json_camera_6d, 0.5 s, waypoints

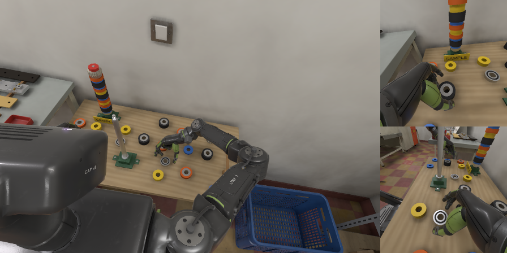R -114 143 913, -29 88 38, -92 -36 13, 65, tips 15 2 125, 21 93 126, 6 70 119, -10 40 66, -22 39 59. L -517 56 906, 38 51 78, 14 80 -59, 50, tips 15 -3 124, 15 -91 125, 6 -44 74, -10 -40 66, -21 -39 60. Base. Camera 868, 13 -60 -79
{"right": {"position": [-0.114, 0.143, 0.913], "rotation": [-0.252, 0.309, -0.917, -0.923, -0.362, 0.131], "gripper": 0.065, "thumb": [0.015, 0.002, 0.125], "index": [0.021, 0.093, 0.126], "middle": [0.006, 0.070, 0.119], "ring": [-0.010, 0.040, 0.066], "little": [-0.022, 0.039, 0.059]}, "left": {"position": [-0.517, 0.056, 0.906], "rotation": [0.915, -0.331, -0.229, 0.141, 0.796, -0.589], "gripper": 0.050, "thumb": [0.015, -0.003, 0.124], "index": [0.015, -0.091, 0.125], "middle": [0.006, -0.044, 0.074], "ring": [-0.010, -0.040, 0.066], "little": [-0.021, -0.039, 0.060]}, "base": [0.000, 0.000, 0.000]}

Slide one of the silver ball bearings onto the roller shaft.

{"right": {"position": [-0.114, 0.143, 0.913], "rotation": [-0.254, 0.311, -0.916, -0.923, -0.360, 0.134], "gripper": 0.071, "thumb": [0.016, -0.012, 0.123], "index": [0.015, 0.106, 0.124], "middle": [0.006, 0.044, 0.074], "ring": [-0.010, 0.040, 0.066], "little": [-0.021, 0.039, 0.059]}, "left": {"position": [-0.517, 0.056, 0.906], "rotation": [0.915, -0.331, -0.229, 0.141, 0.796, -0.588], "gripper": 0.049, "thumb": [0.015, -0.003, 0.124], "index": [0.015, -0.091, 0.125], "middle": [0.006, -0.044, 0.074], "ring": [-0.010, -0.040, 0.066], "little": [-0.021, -0.039, 0.059]}, "base": [0.000, 0.000, 0.000]}
